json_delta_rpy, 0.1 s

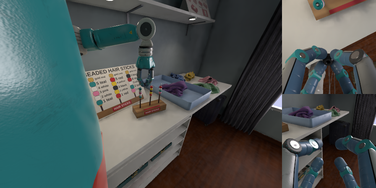R 321 -28 147, 85 53 0, 38 -61 -70, 30, tips 0 -22 123, 22 0 123, 0 21 123, -22 0 123. L 365 430 240, 0 1 -100, 96 29 1, 12, tips 0 12 123, 13 0 123, 0 -14 123, -12 0 123. Base. Head 58 28. Camera 124 78 409, 47 75 -47, 85 -53 0

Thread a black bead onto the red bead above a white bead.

{"right": {"position": {"x": 0.8, "y": 0.0, "z": -0.4}}, "left": {"position": {"x": 1.2, "y": -0.3, "z": -0.3}, "grip": 0.00}, "base": {"forward": 29.9, "left": 0.4, "turn_left": -0.7}}
